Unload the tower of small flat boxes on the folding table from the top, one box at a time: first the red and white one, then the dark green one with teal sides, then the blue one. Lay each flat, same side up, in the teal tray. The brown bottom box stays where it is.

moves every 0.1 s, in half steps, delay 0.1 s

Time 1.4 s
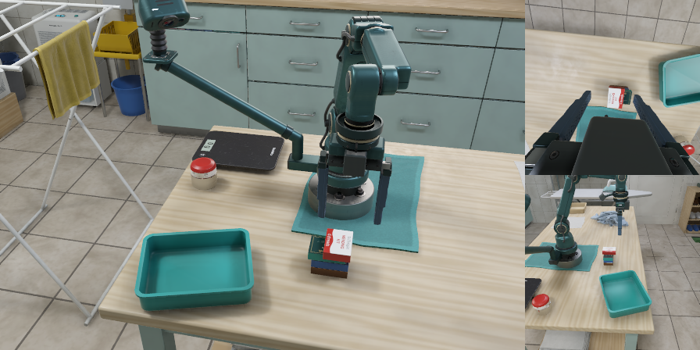C533 R533633422500600500402500521080

hold
R500506512
R498516526496500502500
R499534548494500501500
R498552567492500502500
R496566573492500502500
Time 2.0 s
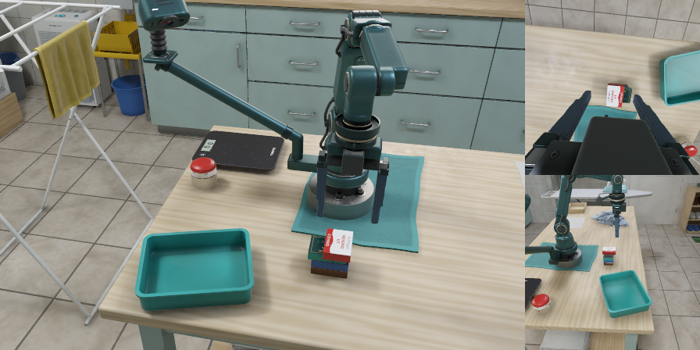C533 R532636426500600498402500521080

R496572564492498502500
R497566545
R498552526
R500534512
R500520504500500500500
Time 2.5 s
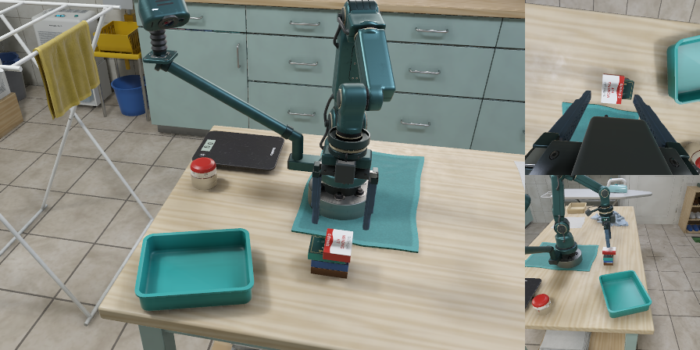C533 R532648436499600493402500521080

hold
hold
hold
R500502500
R500512500
R500526500500502500500
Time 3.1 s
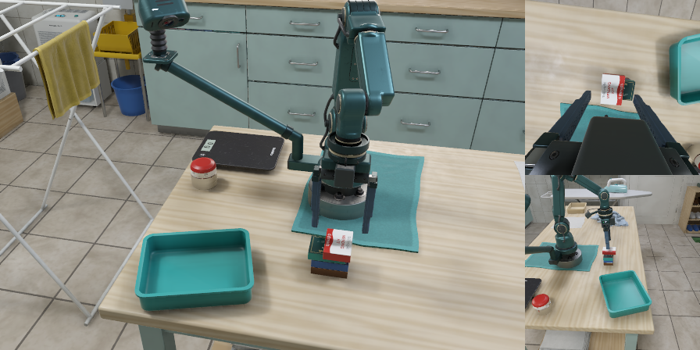C533 R532650436499600493402500521080

R500538500
R500542500
R500540500
R500536500
R500528500
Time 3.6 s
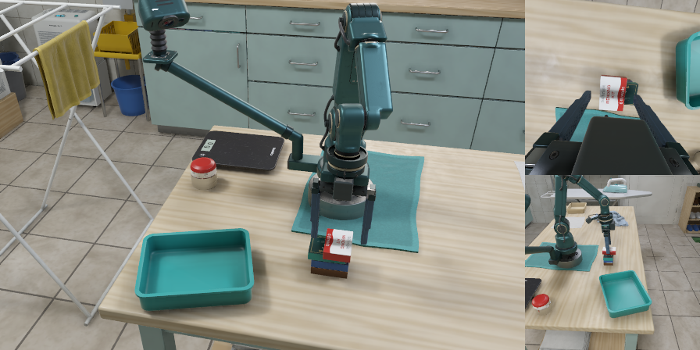C533 R532657436499600493402500521080

R500520500
R500512500
hold
hold
R500500500500500500467
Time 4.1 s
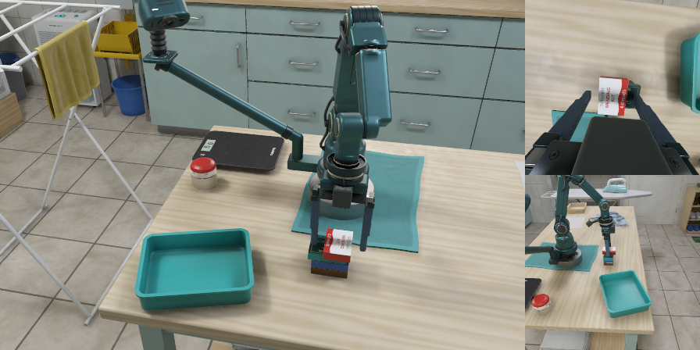C533 R532661436499600493402500522080

hold
hold
hold
R500500500500500500496
hold
hold
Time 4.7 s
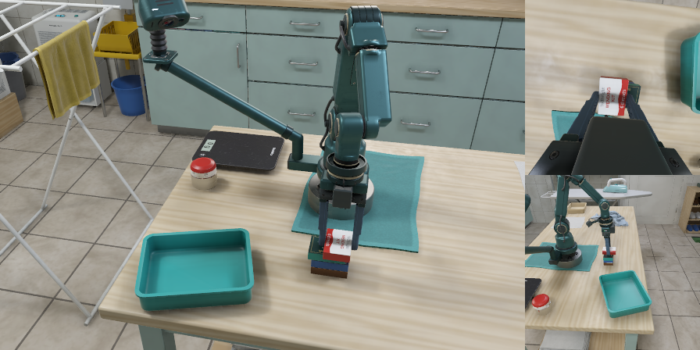C533 R532661436499600493402500522049

hold
R500482500
R494464501500504500500
R473450501500516500500
R446450502500530500500
R417458502500542500500
R396470502501550502500
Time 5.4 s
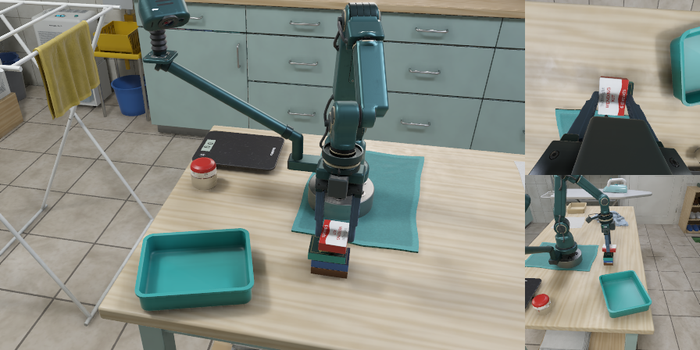C533 R529655436499600493404500528049

R383482502501552502500
R378492505501554502500
R375498504499554503500
R375500504499554503500
R375500504499554503500
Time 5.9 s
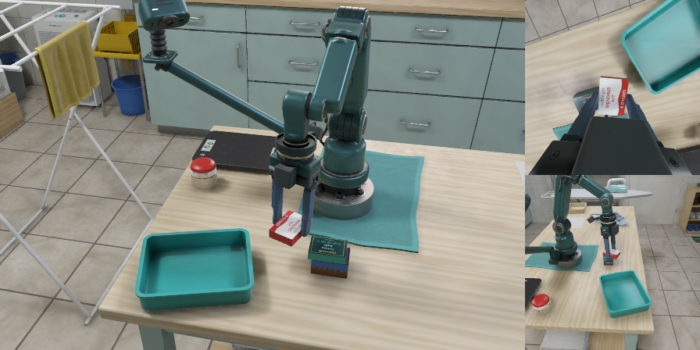C533 R507651437497600495419501559049

R375500504501554502500
R375502504501554502500
R374502503501554502500
R374502503501552502500
R375504504501552502500
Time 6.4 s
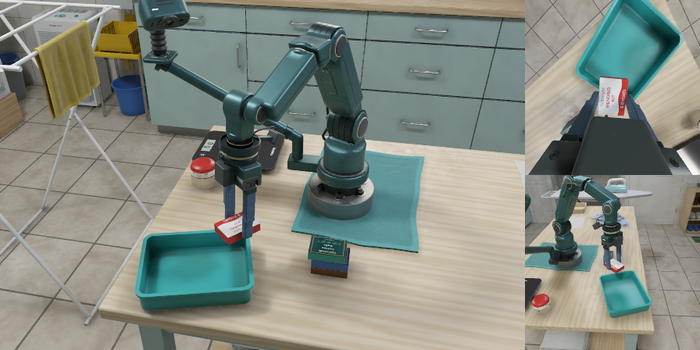C533 R483650437495600496446500584049

R382510505501550502500
R390514503499548503500
R405524502499546503500
R420534503499542503500
R444540501501532502500
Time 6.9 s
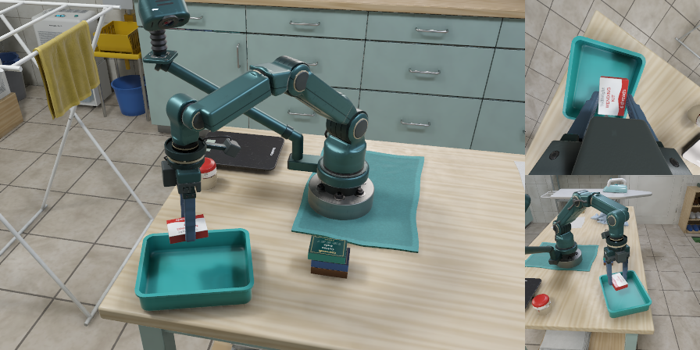C533 R460652438494600498477500597049

R466538500
R484530500
hold
R498508501
hold
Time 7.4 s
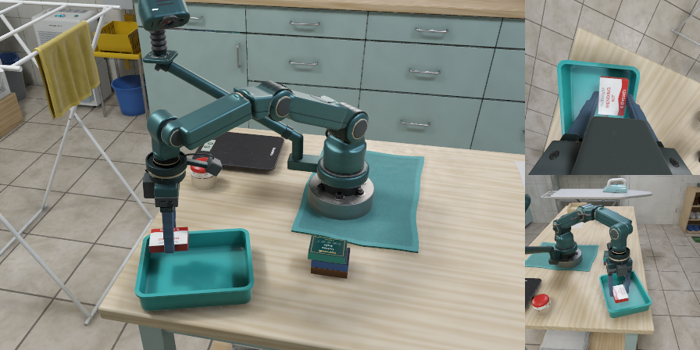C533 R453659438493600500491500600049

hold
hold
R501518497
R501536497
R501552497499502498500
R501558497
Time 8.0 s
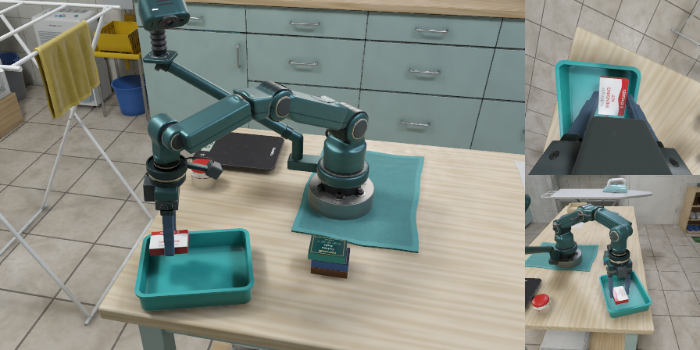C533 R453661438493600500491499600049

R499556498
R500550500
R500538500
R500528500
hold
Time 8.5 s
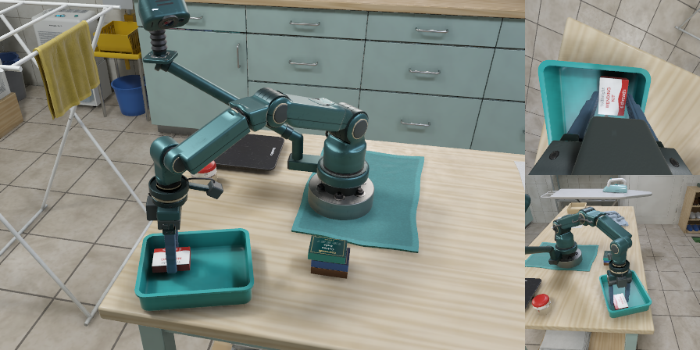C533 R453672438494600499492500600049

R500508500500500500510
R499502498500500500507
hold
hold
hold
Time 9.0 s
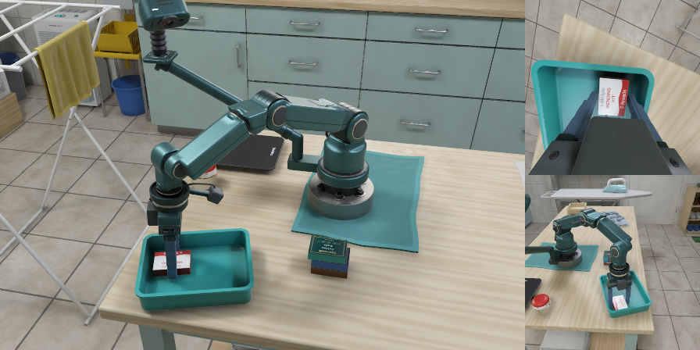C533 R453674437494600499492500600056

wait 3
R501480502
R501456502
R504422500
R512400500500502500500
R537394500500506500500
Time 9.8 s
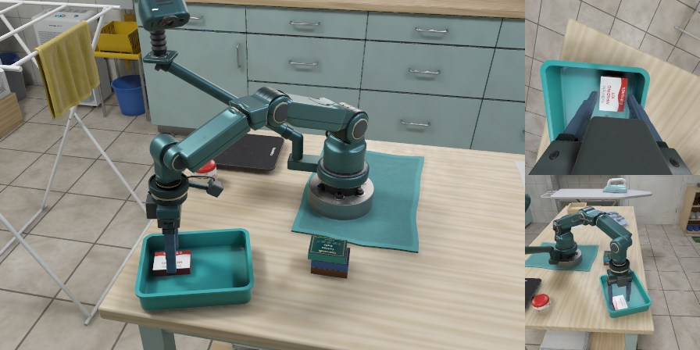C533 R453668438494600499492500600056

R566402500500510500500
R596428500500512500500
R616452500500514500524
R631474502500514500500
R642488502500516500500
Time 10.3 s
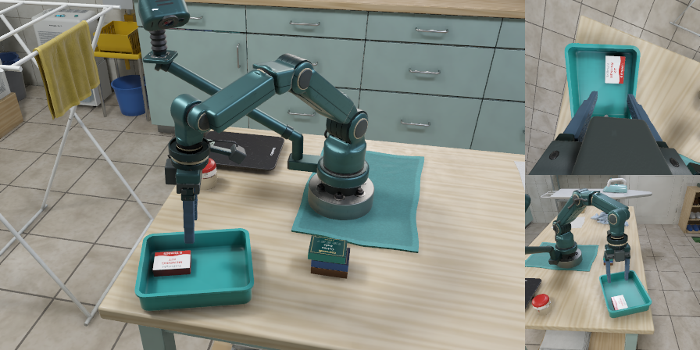C533 R466651437493600500498500600057

R651496502500516500500
R654500503499516498500
R656502502501516497500
R656502502501516497500
R651504502501516497500
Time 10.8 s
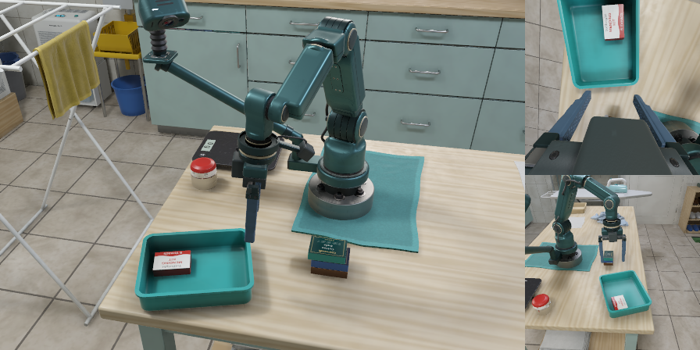C533 R494649438492600500509500600080

R645508503499516498500
R629514503499514498500
R610520501499514498500
R578526501501510497500
R547528499
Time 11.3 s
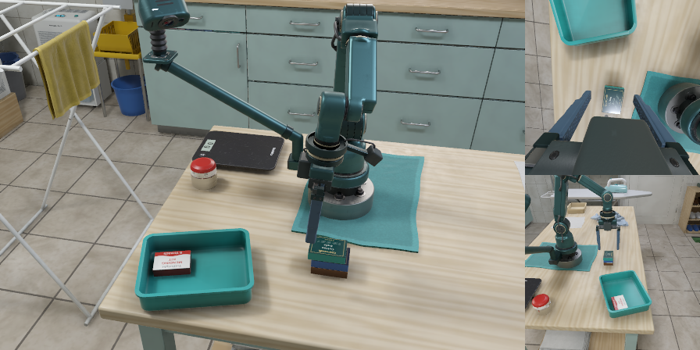C533 R521651438492600501518501598080

R522524499
hold
hold
hold
R500502500
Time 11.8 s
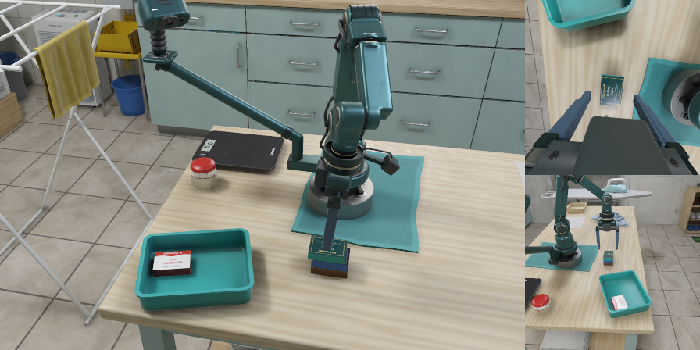C533 R527654438493600502521500598080

hold
hold
R502510499
R503522496
R503534496
R503542496
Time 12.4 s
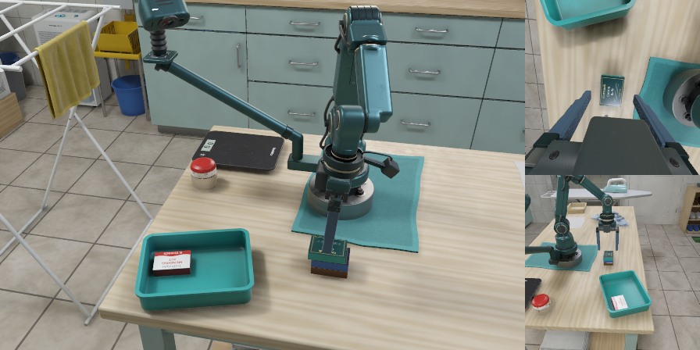C533 R528657438493600502521500598080

R503542496
R502538499
R502530499
R500524500
hold
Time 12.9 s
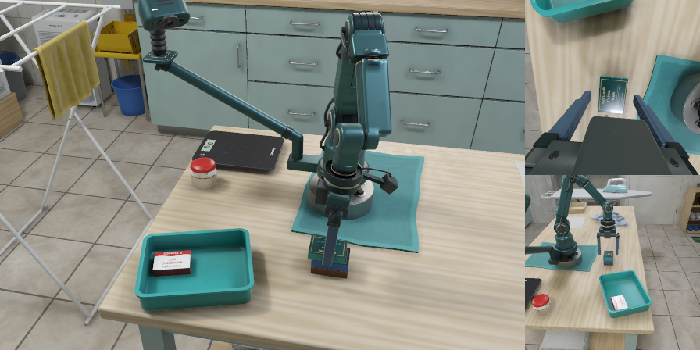C533 R528664438493600502521500598080

R500508500
hold
R500502500500502500467
hold
hold
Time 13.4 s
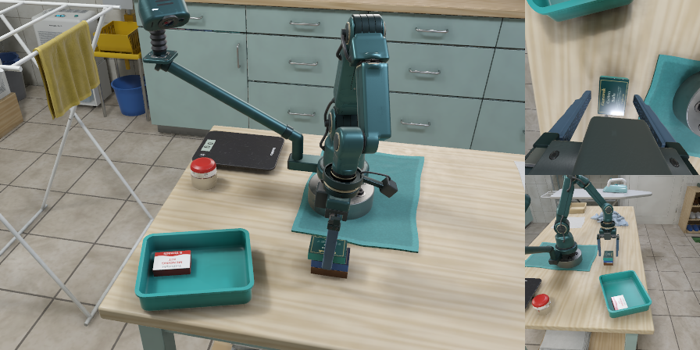C533 R528666437493600502521500598065

hold
hold
R500500500500500500497
R500500500500500500497
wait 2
R500482500
R496462500500498500500
R480440497500494500500
R459428491500490500500
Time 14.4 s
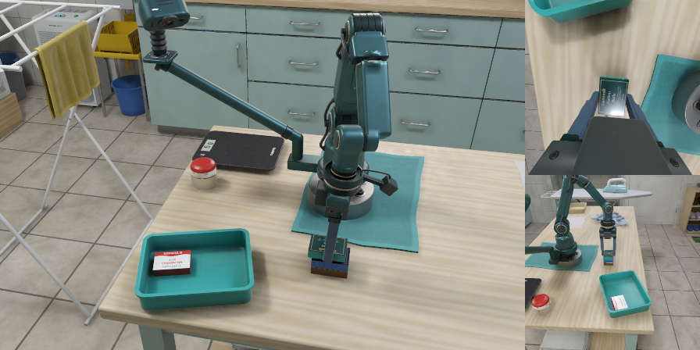C533 R528663437493600502522500598049

R425432484500486500500
R397446479500484500500
R377466476500484500500
R365482473500484500500
R359492472501484502500
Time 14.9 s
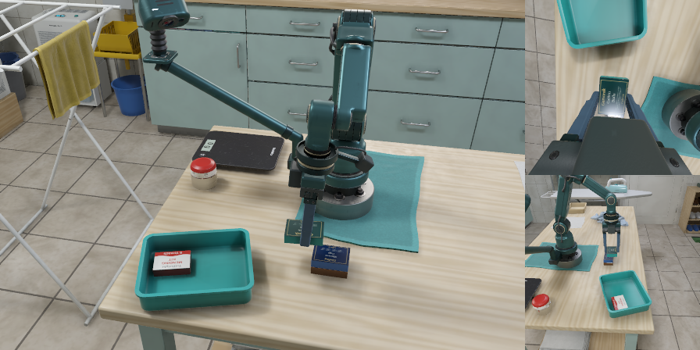C533 R514652434494600501513500599049

R357498471501484502500
R357502471499484503500
R359506472499482503500
R367512473499482503500
R376520474499482503500
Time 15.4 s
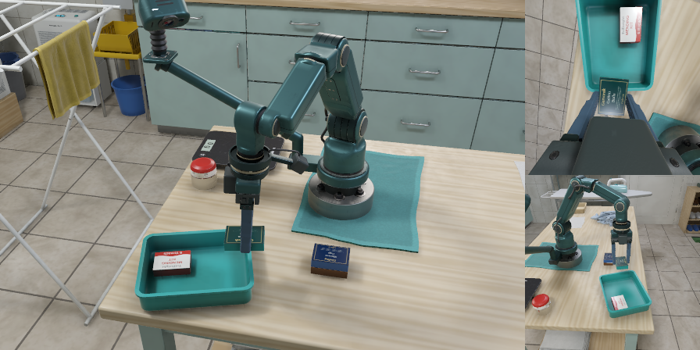C533 R486651428494600500502500600049

R397530479499486503500
R423540485501488502500
R453542489
R476536493
R489524497498498501500
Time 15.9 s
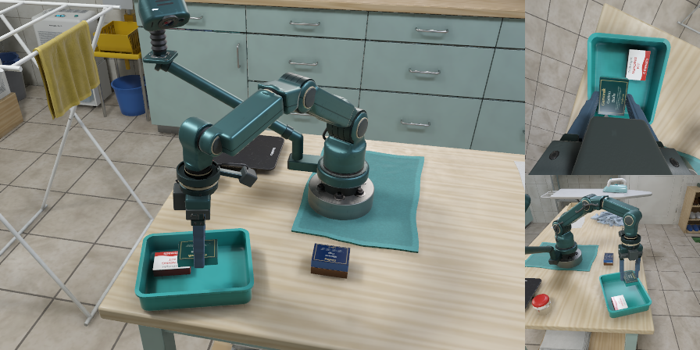C533 R467656424494600500493500600049

hold
hold
hold
hold
R500518500
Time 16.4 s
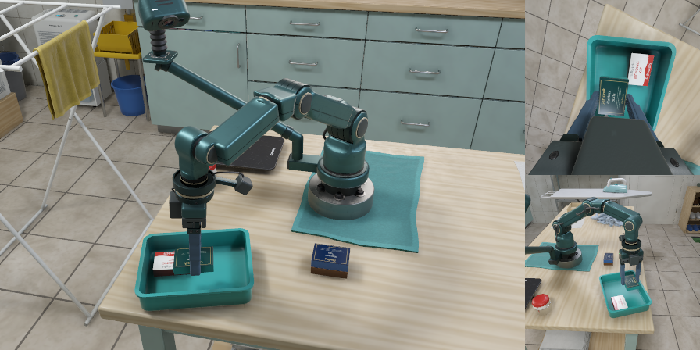C533 R466659424493600499492500600049

R502536499
R502554499
R502558499
R500556500501498502500
R500548500
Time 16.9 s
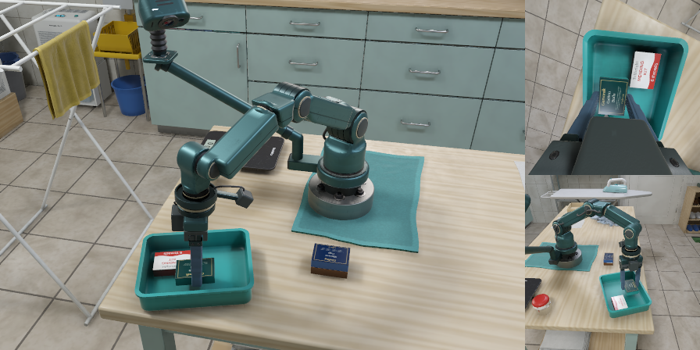C533 R466667424493600499492500600049

R500538500
R500528500500500500500
hold
R500508500500500500507
hold
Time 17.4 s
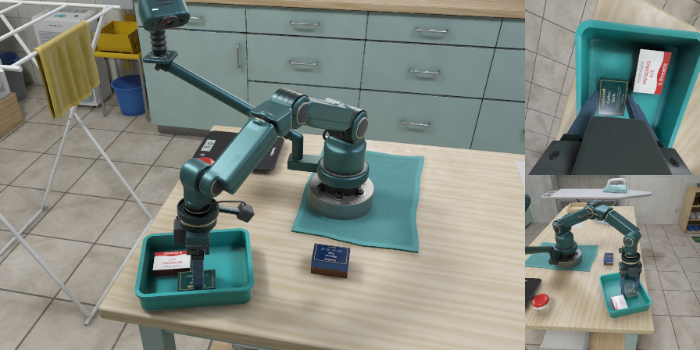C533 R466674424493600499491500600049

hold
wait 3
R500482500
R500462500
R502432499
R507412501499502498500
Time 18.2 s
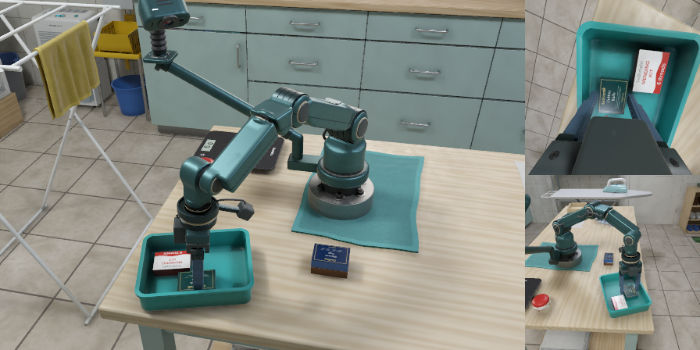C533 R466671424493600499491500600056

R526404506499506498500
R552410512501510497500
R586428519501514497500
R611448524502516495524
R626470527500516496500
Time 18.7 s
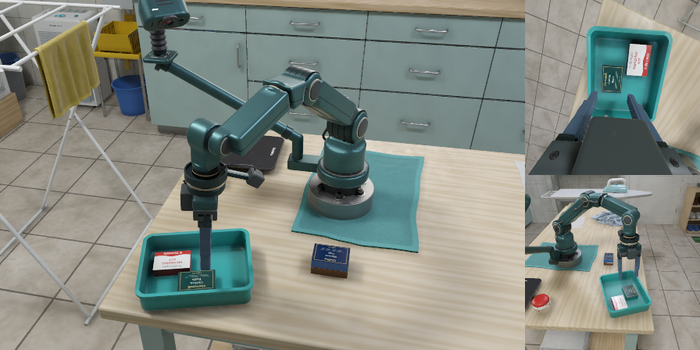C533 R473655425493600499495500600056

R634486529500516496500
R639496529500516496500
R640500531501516493500
R640502531501516493500
R640506531501518493500
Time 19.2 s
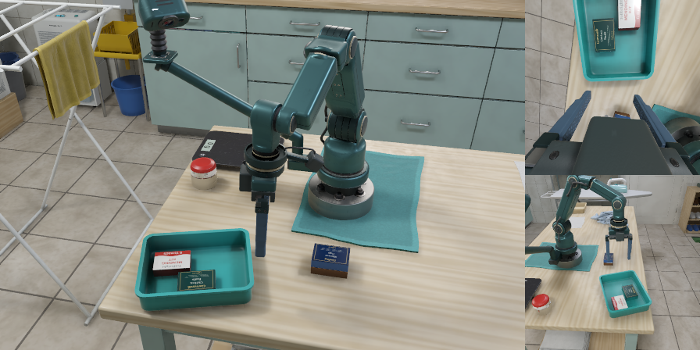C533 R499650431496600500506501600080

R633512530500518496500
R622520527500516496500
R598530522500514496500
R575538516499512494500
R546540509
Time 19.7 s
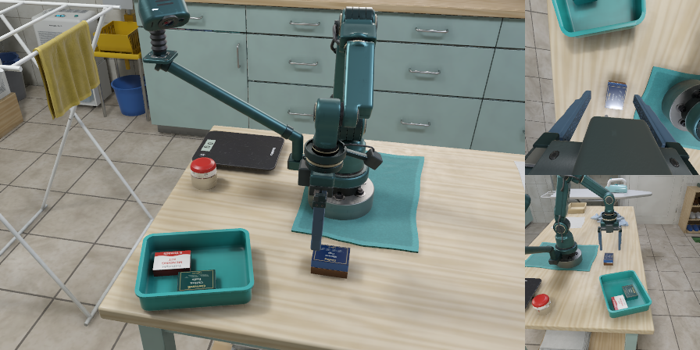C533 R523653436498600500517500599080

R525536504
R510524501501502497500
hold
hold
hold
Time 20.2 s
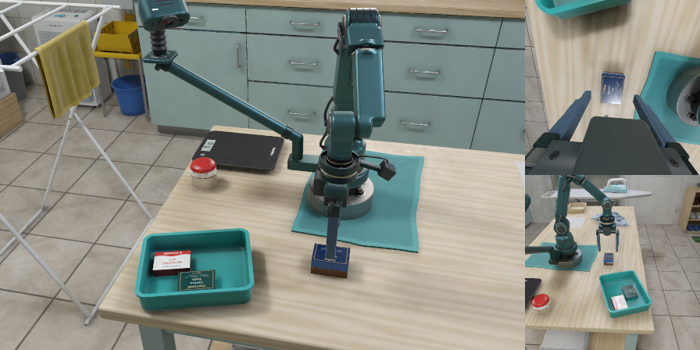C533 R529659437500600500521500598080

hold
R502514499
R502526499500502500500
R502538499
R502544499
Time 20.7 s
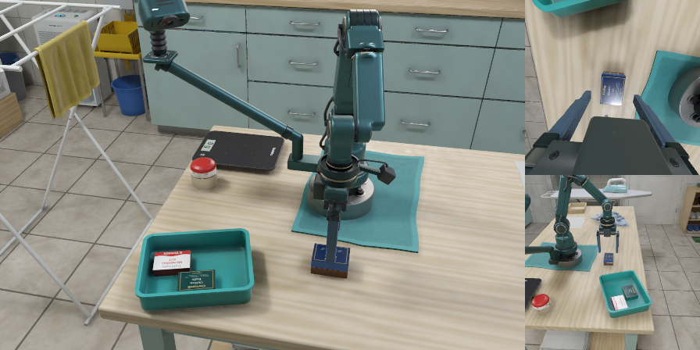C533 R529661437500600500521500598080

R501542497
R502536499
R500528500
R500520500
R500512500
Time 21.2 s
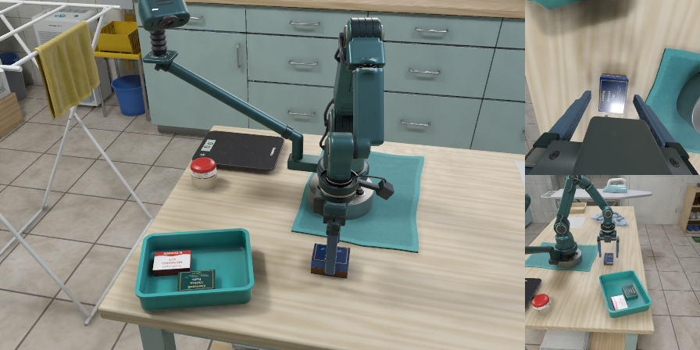C533 R530669437500600500522500598080

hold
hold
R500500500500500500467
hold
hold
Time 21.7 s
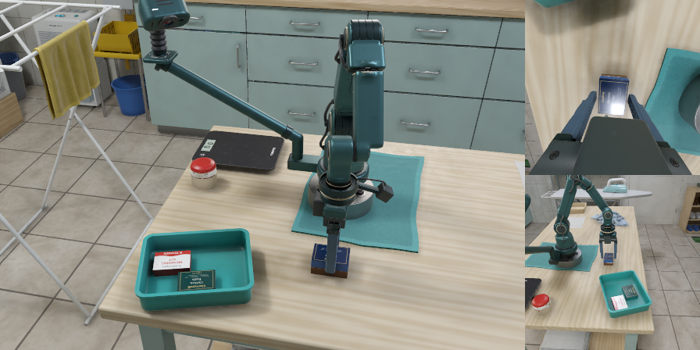C533 R530670437500600500522500598049

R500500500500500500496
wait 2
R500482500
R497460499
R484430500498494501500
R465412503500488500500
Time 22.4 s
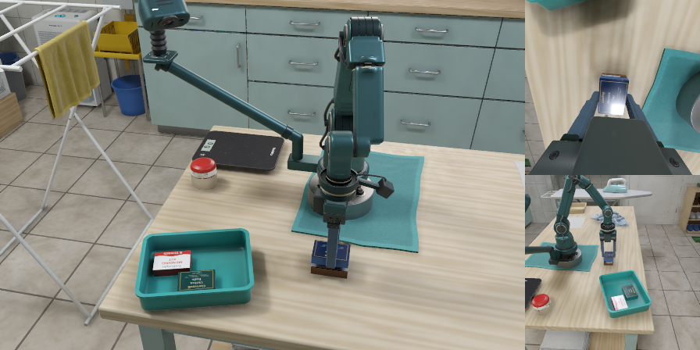C533 R530666437500600500522500598049

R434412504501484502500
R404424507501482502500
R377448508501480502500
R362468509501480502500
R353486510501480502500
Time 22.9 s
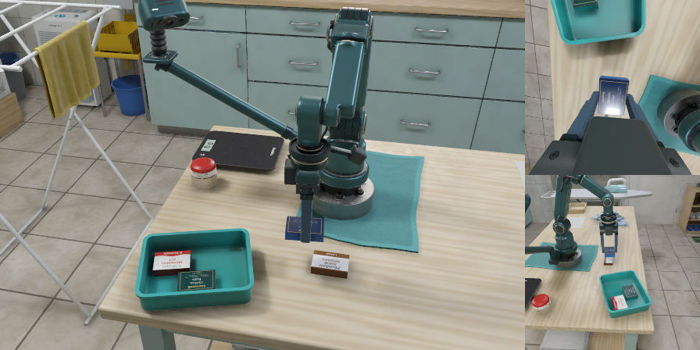C533 R514652438501600500511500599050

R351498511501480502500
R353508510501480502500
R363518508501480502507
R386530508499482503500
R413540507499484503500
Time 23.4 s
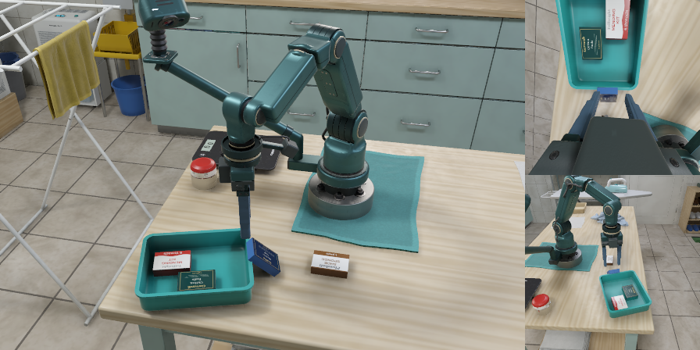C533 R486652439501600500497500600047

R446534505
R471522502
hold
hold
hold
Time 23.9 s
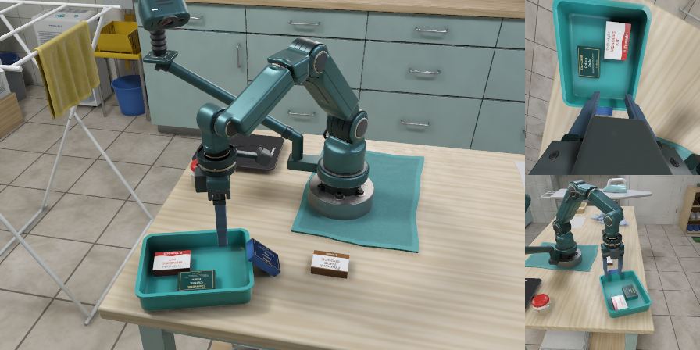C533 R477657440500600500491500600047

R502500499501500502533
R514496497499500510500
R529492495498500522500
R546488493498500533500
R559484491496500543500
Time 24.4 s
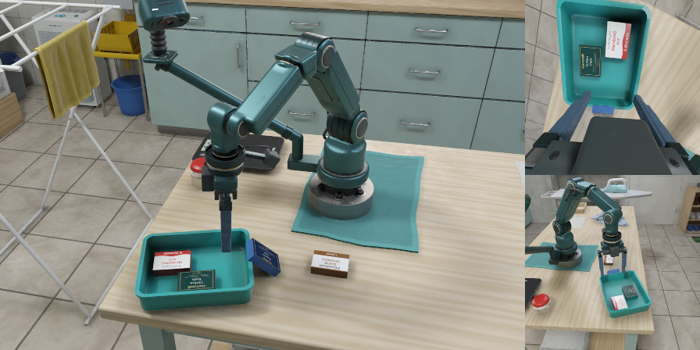C533 R480656439493600499492500600080

R567484489497498549500
R571484489496498550500
R568488488494498540500
R560492490493498529500
R542500493495500516500
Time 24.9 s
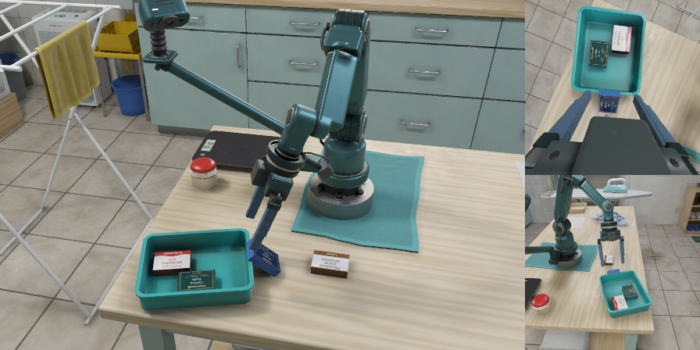C533 R492653437463593497490499600080

R526508497
R512510500
hold
R501504502502500499500
hold
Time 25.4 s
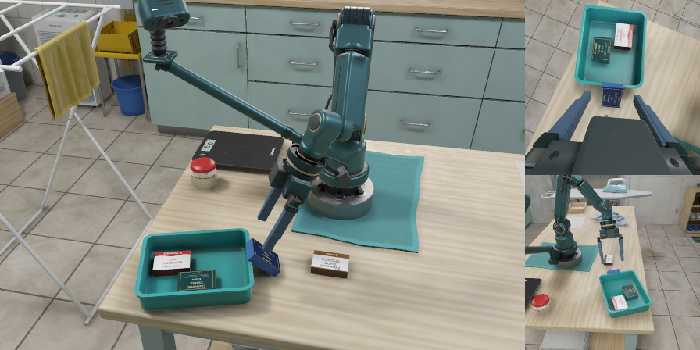C533 R497654437458591495491501600080

hold
hold
R500518500
R499538498497500499500
R499556498
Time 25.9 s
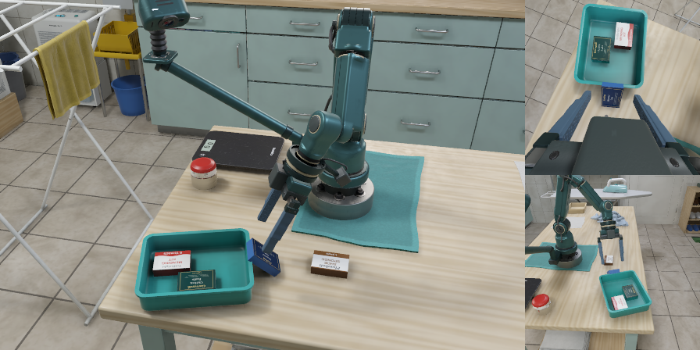C533 R497655437458591496490500600080

R500564500496500497500
R503562501
R503554501
R503542501
R502530499
